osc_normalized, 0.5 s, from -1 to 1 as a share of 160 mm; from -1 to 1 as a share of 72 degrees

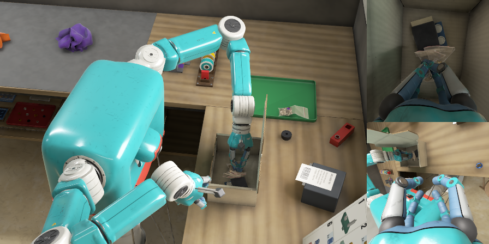R 337 -205 314, 13 57 -81, -67 -55 -49, 30, tips 0 -22 123, 22 0 123, 0 21 123, -22 0 123. L 388 155 34, 8 -43 -90, -57 -76 31, 0, tips 0 4 124, 5 0 127, 0 -7 123, -13 0 127. Base. Camera 570 -1098 1454, -21 69 -69, 96 27 -1

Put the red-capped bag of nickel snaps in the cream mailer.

[0.000, 0.000, 0.000, 0.000, 0.000, 0.000, 0.53, 0.000, 0.000, 0.000, 0.000, 0.000, 0.000, 0.000, 0.000, 0.000, 0.000, 0.000, 0.000, 0.004, -0.007, 0.005, 0.000, 0.000, 0.000, -0.35, 0.000, 0.361, 0.051, 0.450, 0.000, 0.048, 0.000, -0.402, 0.056, -0.418, 0.000, 0.066, 0.000, 0.000, 0.000]
